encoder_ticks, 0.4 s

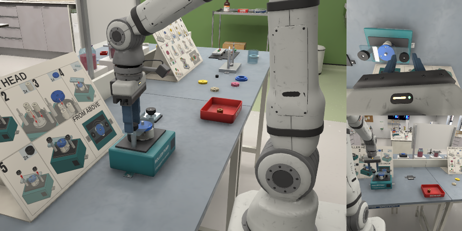R joints 9 1 120 0 60 167, 435 -59 132, 0 0 -100, -8 100 0, 43. Torso joints 391. Camera 103 647 484, 28 -88 -39, -95 -30 -1
2147,2055,3413,2045,2725,3947,43,391

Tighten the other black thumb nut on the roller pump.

2162,1999,3360,2045,2834,3932,80,391
